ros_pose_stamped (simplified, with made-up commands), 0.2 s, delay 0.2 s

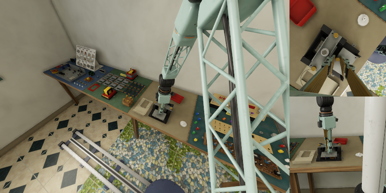R 579 370 61, 0 0 -100, -89 -45 0, 24. Camera 51 249 782, 61 33 -72, 48 -88 0
pose: {position: {x: 0.5785, y: 0.3703, z: 0.0614}, orientation: {x: 0.851, y: -0.526, z: 0.001, w: 0.002}}
gripper: {position: 0.0244}

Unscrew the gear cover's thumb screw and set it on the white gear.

pose: {position: {x: 0.5786, y: 0.3704, z: 0.0616}, orientation: {x: 0.635, y: -0.772, z: 0.002, w: -0.001}}
